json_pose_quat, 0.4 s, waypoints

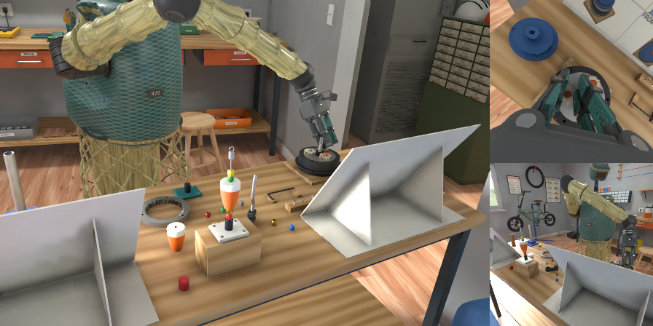R 663 384 99, 53 13 -84, 25 -97 0, 19. Camera 1502 -578 613, -72 54 -44, 58 81 5
{"arm": {"position": [0.663, 0.384, 0.099], "rotation": [0.035, -0.951, -0.120, -0.284], "gripper": 0.019}}

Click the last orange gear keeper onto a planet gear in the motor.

{"arm": {"position": [0.663, 0.384, 0.127]}}
